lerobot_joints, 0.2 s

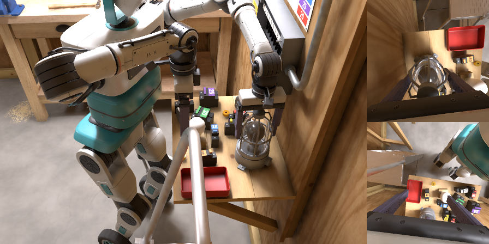R joints 139 35 -112 115 129 -83 39, 350 -130 227, 0 0 -100, -50 87 0, 128. L joints 117 -1 -127 64 -48 74 -8, 533 11 117, 0 0 -100, -83 -55 0, 105. Torso joints 369. Base. Camera 699 -778 902, -35 64 -69, 89 46 -2
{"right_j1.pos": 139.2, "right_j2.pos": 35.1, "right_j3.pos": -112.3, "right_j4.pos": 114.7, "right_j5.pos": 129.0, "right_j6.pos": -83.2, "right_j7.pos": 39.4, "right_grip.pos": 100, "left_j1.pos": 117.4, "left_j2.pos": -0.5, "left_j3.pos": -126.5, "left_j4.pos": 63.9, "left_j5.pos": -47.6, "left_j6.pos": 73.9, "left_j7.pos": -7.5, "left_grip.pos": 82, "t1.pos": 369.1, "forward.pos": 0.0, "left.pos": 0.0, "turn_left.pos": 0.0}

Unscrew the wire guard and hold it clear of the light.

{"right_j1.pos": 139.1, "right_j2.pos": 35.1, "right_j3.pos": -112.3, "right_j4.pos": 114.7, "right_j5.pos": 129.0, "right_j6.pos": -83.2, "right_j7.pos": 39.4, "right_grip.pos": 100, "left_j1.pos": 117.5, "left_j2.pos": -0.6, "left_j3.pos": -126.5, "left_j4.pos": 63.7, "left_j5.pos": -47.4, "left_j6.pos": 74.0, "left_j7.pos": -6.7, "left_grip.pos": 90, "t1.pos": 369.2, "forward.pos": -0.1, "left.pos": 0.0, "turn_left.pos": 0.0}
